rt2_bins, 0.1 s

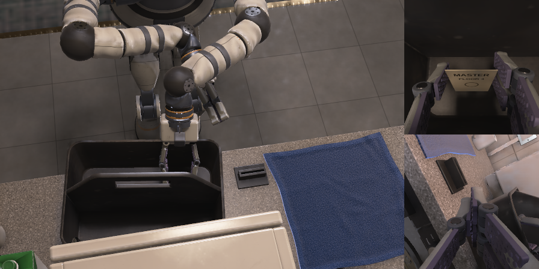R 471 68 86, 93 25 -26, 35 -42 84, 0. L 610 -54 85, 60 -9 -79, -14 -99 0, 53. Camera 1118 -141 1286, -45 12 -89, 18 98 4

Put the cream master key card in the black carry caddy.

0 128 128 128 128 128 128 255 128 128 128 129 128 128 149
